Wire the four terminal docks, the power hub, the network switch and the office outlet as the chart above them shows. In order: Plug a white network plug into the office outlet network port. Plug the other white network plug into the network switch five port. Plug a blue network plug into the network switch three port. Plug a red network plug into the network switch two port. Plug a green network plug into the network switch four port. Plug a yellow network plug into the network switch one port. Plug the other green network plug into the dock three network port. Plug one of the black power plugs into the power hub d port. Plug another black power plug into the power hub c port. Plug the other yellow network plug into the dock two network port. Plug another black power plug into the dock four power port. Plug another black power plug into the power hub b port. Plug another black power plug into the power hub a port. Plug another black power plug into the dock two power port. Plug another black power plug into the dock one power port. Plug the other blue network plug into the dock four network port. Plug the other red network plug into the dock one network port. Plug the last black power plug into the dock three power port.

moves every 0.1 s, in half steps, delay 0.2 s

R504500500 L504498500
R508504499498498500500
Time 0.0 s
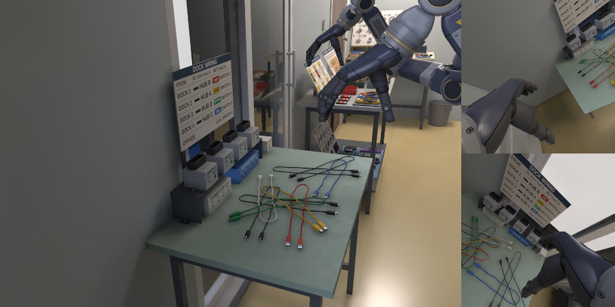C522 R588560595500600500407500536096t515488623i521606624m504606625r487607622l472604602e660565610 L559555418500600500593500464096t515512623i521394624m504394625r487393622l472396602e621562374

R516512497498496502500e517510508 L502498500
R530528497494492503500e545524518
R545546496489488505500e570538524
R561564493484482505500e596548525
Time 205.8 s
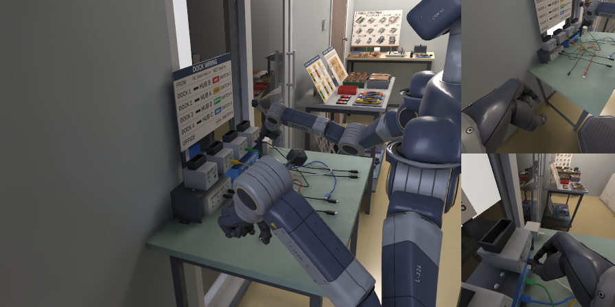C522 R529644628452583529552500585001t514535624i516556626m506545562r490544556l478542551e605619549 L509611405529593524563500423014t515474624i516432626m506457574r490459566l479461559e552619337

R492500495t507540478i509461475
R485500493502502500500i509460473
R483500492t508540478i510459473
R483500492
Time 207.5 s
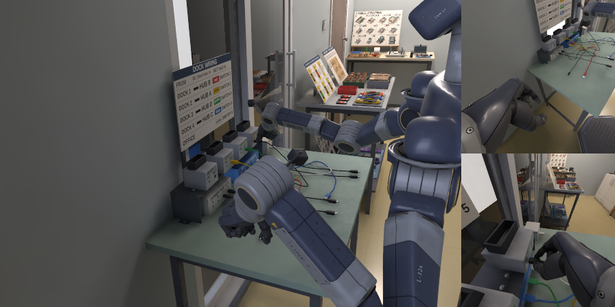C522 R526644629454583532556500583000t512541623i515560627m506545563r490544556l478542551e600616549 L510611405529593524563500423014t515474624i516432626m506457574r490459566l479461559e551619337

hold
hold
R490500499t509531482i510454473
R498500500t509528485i509455476
R504500500t509527486i509457477
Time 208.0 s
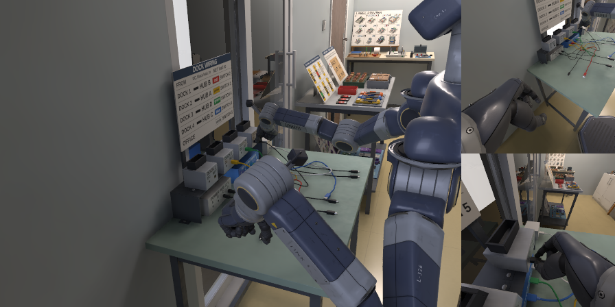C522 R525644629455583532558500582000t510543621i515562627m506545563r490544556l478542551e598615548 L510611405529593524563500423014t515474624i516432626m506457574r490459566l479461559e551619337

R508498501t508526487i508459479
R508498501t507526487
Ri508461480
Rt507527487i507463481
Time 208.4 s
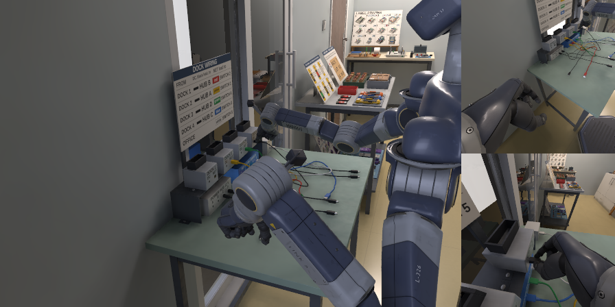C522 R526644629454583532556500583000t512541622i516560627m506545562r490544556l478542551e600617549 L509611405529593524563500423014t515474624i516432626m506457574r490459566l479461559e552619337

Ri507464482
Rt506527487
Rt505520491i505471487
R504498498t504512496i503479493
Ri503481494
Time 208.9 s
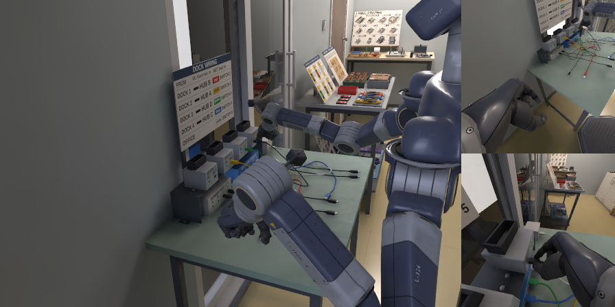C522 R526644629453583531556500583000t512539623i516559627m506545562r490544556l478542551e601617549 L509611405529593524563500423014t515474624i516432626m506457574r490459566l479461559e552619337

Rt504515495i504481493
R504498498t503515495i503483494
hold
hold
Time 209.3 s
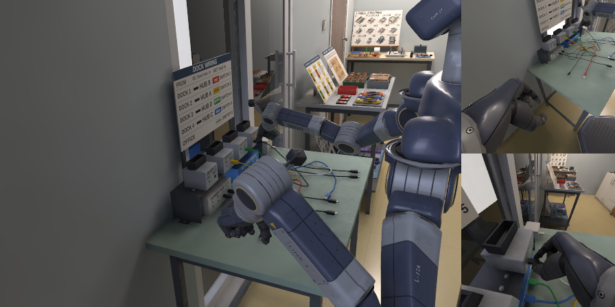C522 R527644629453583531556500583000t513537624i517558627m506545562r490544556l478542551e601617549 L509611405529593524563500423014t515474624i516432626m506457574r490459566l479461559e552619337

Rt502508498i501492498
Rt501500500i501500500
Rt501499500i501501500
Rt501497500i501502500
Rt500497500i500503500
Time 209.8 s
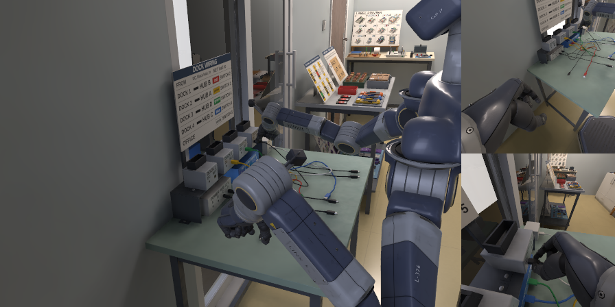C522 R527644629453583531556500583001t513536624i517559627m506545562r490544556l478542551e601617549 L509611405529593524563500423014t515474624i516432626m506457574r490459566l479461559e552619337

Rt500492500i499508499m500499503r500499502l500499501
Rt501491500i499509499m500499506r500496504l501498505
Rt501494500i498506499r500499505l500499504
Rt501498500m500500506r500499503l501498504
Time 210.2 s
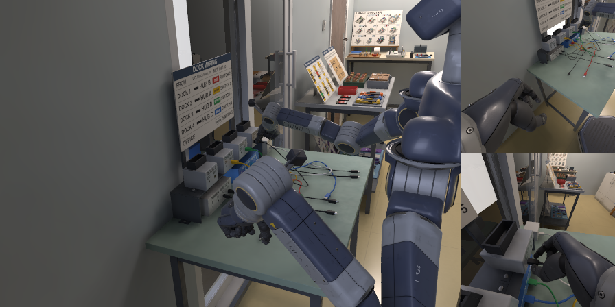C522 R527643629453583531556500583007t513532624i517563627m506545563r490543556l478542551e601617549 L509611405529593524563500423014t515474624i516432626m506457574r490459566l479461559e552619337

Rt501500500i499500499m500500506r500501504l500499504
Ri500499499l501499504
Rr500501503
R500498500m500500501r500500502
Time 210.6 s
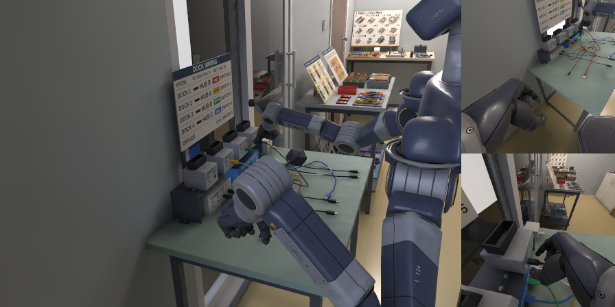C522 R527643629453583531556500583015t514526624i515569626m507544571r490541561l478539556e601617549 L509611405529593524563500423014t515474624i516432626m506457574r490459566l479461559e552619337

Rm500500501l500500501
R504494496r500499501
R513484493r500499501
R523472490
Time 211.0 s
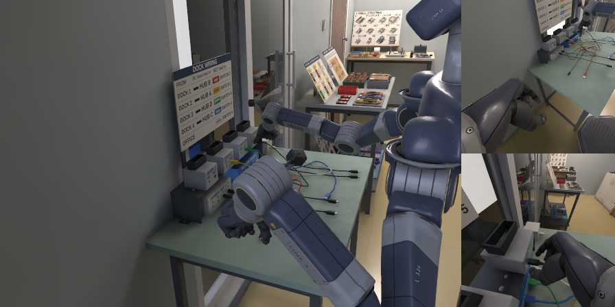C522 R527643629453583532556500583015t515526624i516568625m507544574r490541565l479539559e601617549 L509611405529593524563500423014t515474624i516432626m506457574r490459566l479461559e552619337

R532460485
R543454470500490498500e546516506
R555452451500476498500e570528504
R558456435498460498500
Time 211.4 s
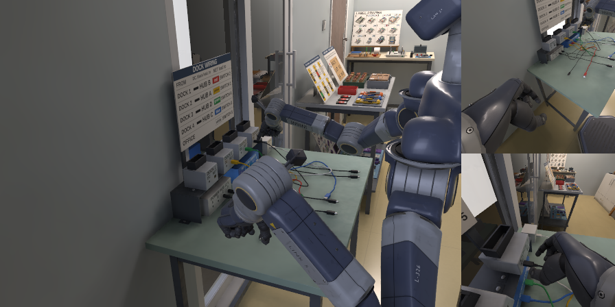C522 R531638627453582532556500583015t515526624i516568625m507544574r490541566l479539560e605619549 L509611405529593524563500423014t515474624i516432626m506457574r490459566l479461559e552619337

R551466426496448496500
R541474423497442494500
R537478425499440494500
R537480425499440494500e557516487
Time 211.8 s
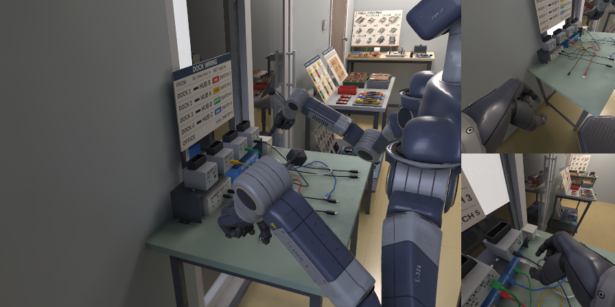C522 R542629613449584518532500595015t515526624i516568625m507544574r490541566l479539560e621626548 L509611405529593524563500423014t515474624i516432626m506457574r490459566l479461559e552619337

R537480425499440494500e553508491
R535480423501440494500e545506492
R535478423500440496500e539502493
R535478423500440496500
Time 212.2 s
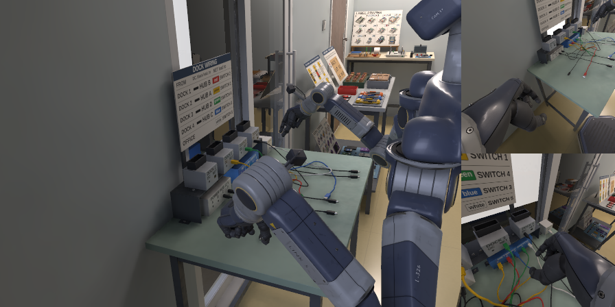C522 R550625596450587494488499599015t515526624i516568625m507544574r490541566l479539560e634631545 L509611405529593524563500423014t515474624i516432626m506457574r490459566l479461559e552619337

R535478423501440494500
R533478423503440494500
R533476425502440496500
R533478423502440496500
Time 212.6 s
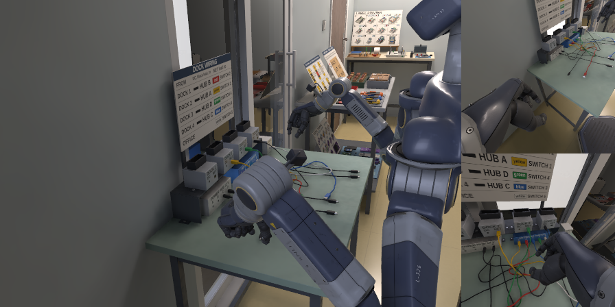C522 R558620578461589476446500584015t515526624i516568625m507544574r490541566l479539560e641631544 L509611405529593524563500423014t515474624i516432626m506457574r490459566l479461559e552619337

R535478421502440496500e513486507
R533478421504440496500e523476512
R533478423504440498500e539462518
R533480425502444498500e544454520
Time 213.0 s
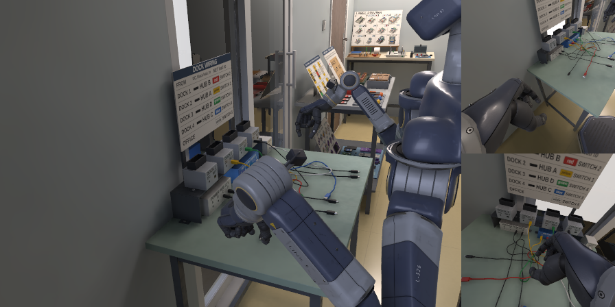C522 R566616561478591465415500553015t515526624i516568625m507544574r490541566l479539560e645629544 L509611405529593524563500423014t515474624i516432626m506457574r490459566l479461559e552619337

R528482432502450498500e537458517
R523484448502460500500e519470514
R515488465500474500500e509480509
R508494481500486500500e506488505
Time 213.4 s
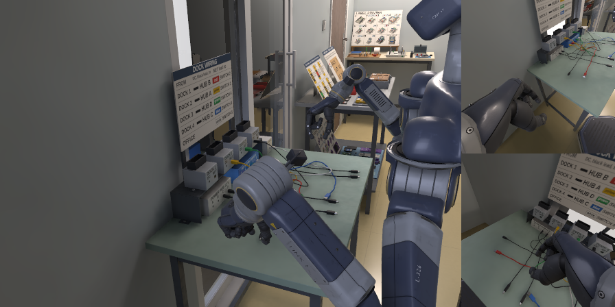C522 R573612545495593462401500515015t515526624i516568625m507544574r490541566l479539560e653621548 L509611405529593524563500423014t515474624i516432626m506457574r490459566l479461559e552619337

Re504494502
hold
hold
hold
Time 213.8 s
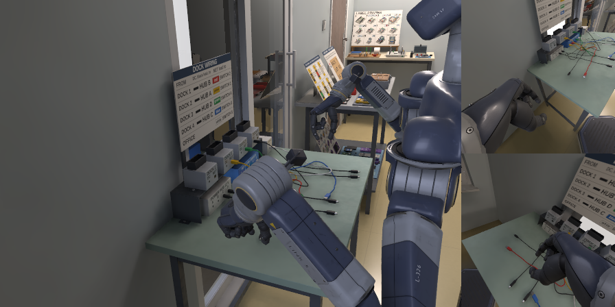C522 R575610540499593463400500501015t515526624i516568625m507544574r490541566l479539560e655618549 L509611405529593524563500423014t515474624i516432626m506457574r490459566l479461559e552619337

hold
hold
R500500498
R498500498
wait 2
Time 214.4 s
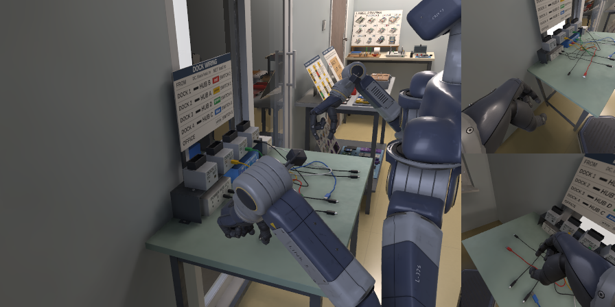C522 R575611540499593463400500502015t515526624i516568625m507544574r490541566l479539560e655618549 L509611405529593524563500423014t515474624i516432626m506457574r490459566l479461559e552619337

hold
B500497500
B500490500
R504500502 B500480500
B500470500
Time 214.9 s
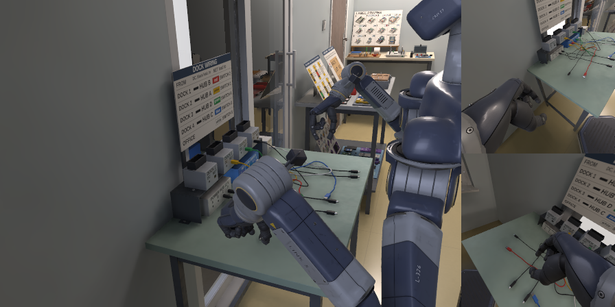C522 R575610540499593463400500502015t515526624i516568625m507544574r490541566l479539560e655618549 L509611405529593524563500423014t515474624i516432626m506457574r490459566l479461559e552619338

B500460499
B500452499
B500445499
B500440500
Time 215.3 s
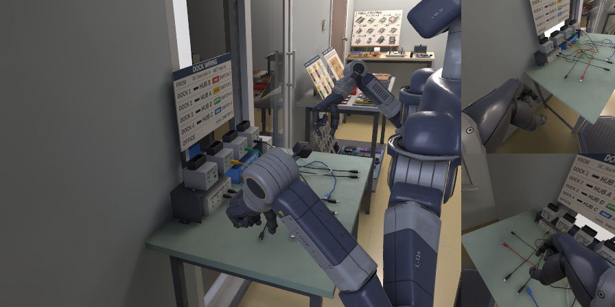C522 R580610551499593463400500502015t515526624i516568625m507544574r490541566l479539560e660618560 L515611416529593524563500422014t515474624i516432626m506457574r490459566l479461559e557619349

B500437500
B500435499
B500435499
B500437499
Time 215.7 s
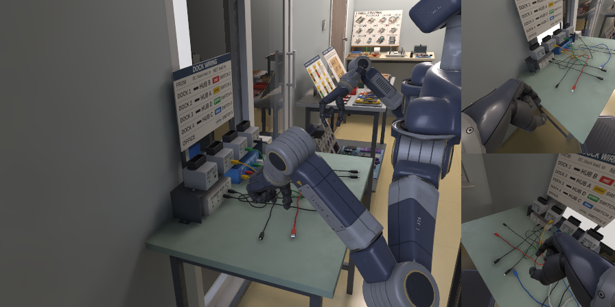C522 R592611575499593463400500502015t515526624i516568625m507544574r490541566l479539560e672618584 L526611440529593524563500422014t515474624i516432626m506457574r490459566l479461559e568619372

B500440500
B500445500
B500453499
B500461499
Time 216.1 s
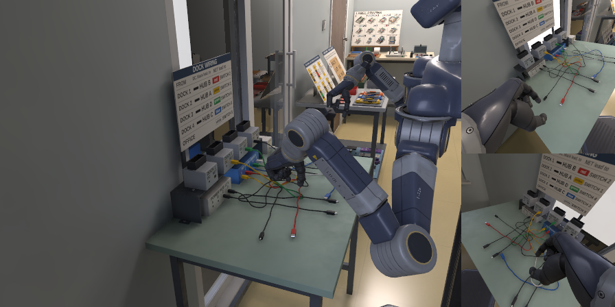C522 R604611601499593463400500502015t515526624i516568625m507544574r490541566l479539560e684618609 L539611466529593524563500422014t515474624i516432626m506457574r490459566l479461559e580619398

B500470500
B500480500
B500491500
hold
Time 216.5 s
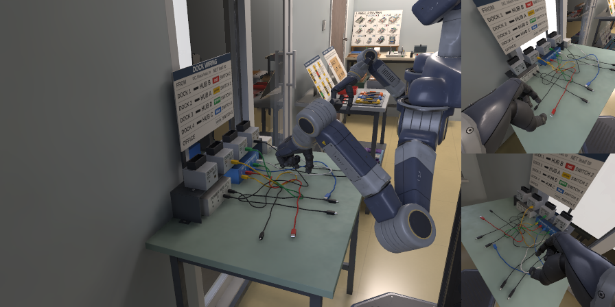C522 R613611617499593462400500502015t515526624i516568625m507544574r490541566l479539560e692618625 L546611482529593523563500422014t515474624i516432626m506457574r490459566l479461559e588619414

hold
hold
hold
hold
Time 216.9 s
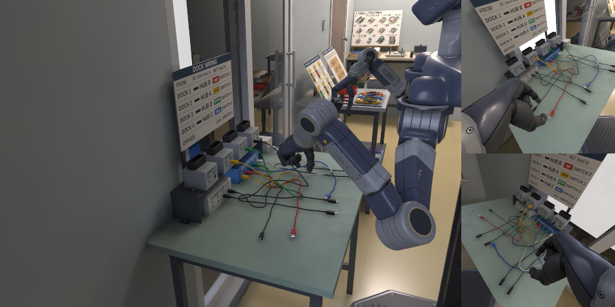C522 R613610618499593463400500502015t515526624i516568625m507544574r490541566l479539560e693618627 L547611483529593524563500422014t515474624i516432626m506457574r490459566l479461559e589619416

hold
hold
hold
L505506507500504500500t500499500i499502499
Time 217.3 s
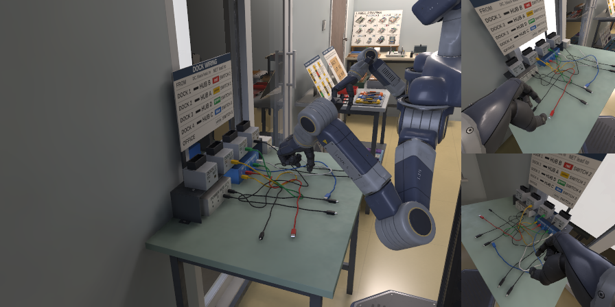C522 R613611619499593463400500502015t515526624i516568625m507544574r490541566l479539560e693618627 L547611484529593524563500422014t515474624i516432626m506457574r490459566l479461559e589619416

L510514519502510498500
L518528540502518496500i500501500
L525540556502526496500
L532552571503534494500
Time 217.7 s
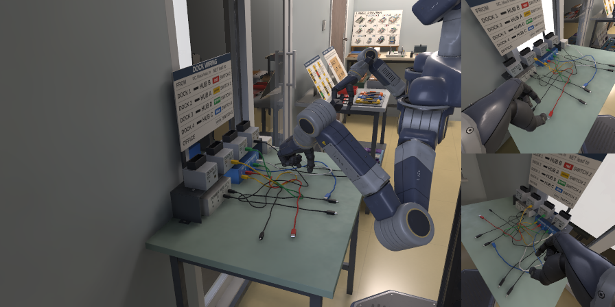C522 R613611618499593463400500502015t515526624i516568625m507544574r490541566l479539560e693618627 L548612486530592523560500420013t515473624i515434625m506457574r490459566l479461559e589620417

L537560582505538492500e480530540
L540562586505540492500e478528544
L540562586503540494500e471524550
L540564586503540494500e467520553
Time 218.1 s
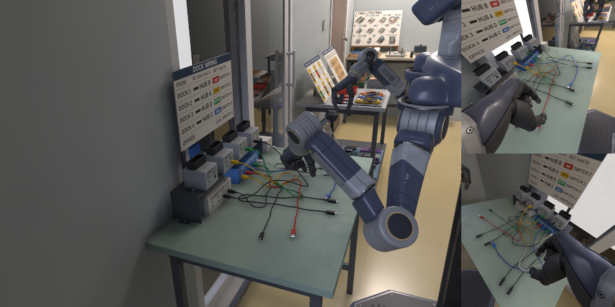C522 R613611618499593463400500502015t515526624i516568625m507544574r490541566l479539560e693618627 L555623501540590516539500408013t515473624i515433626m506457574r490459566l479461559e585626425

L540564588503540492500e465516557
L540564588501540492500
L540562588501540492500
L540562588501540492500
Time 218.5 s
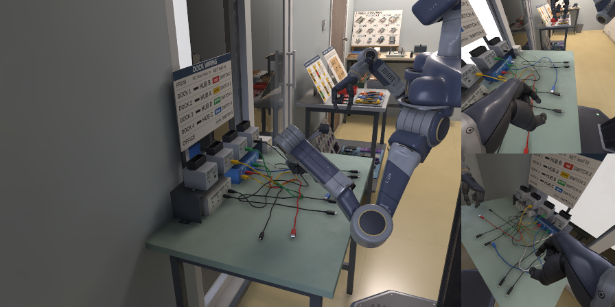C522 R613611618499593463400500502015t515526624i516568625m507544574r490541566l479539560e693618627 L564638520548587504508500400013t515473624i515433626m506457574r490459566l479461559e577631436

L540564586501540492500
L539564580501536494500e464494583
L538564568498532496500
L530562545498522496500
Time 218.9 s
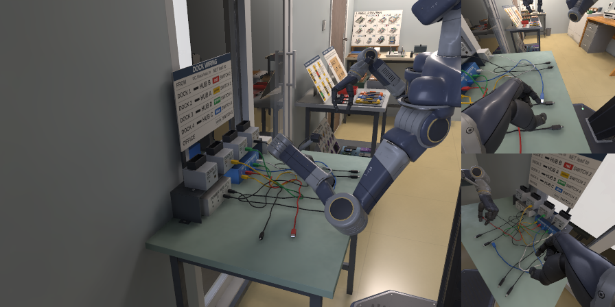C522 R613611619499593463400500502015t515526624i516568625m507544574r490541566l479539560e693618627 L573652539553584487476500403013t515473624i515433626m506457574r490459566l479461559e568632454

L524558524500512498500
L515544507502506500500
L510528499
L504514496
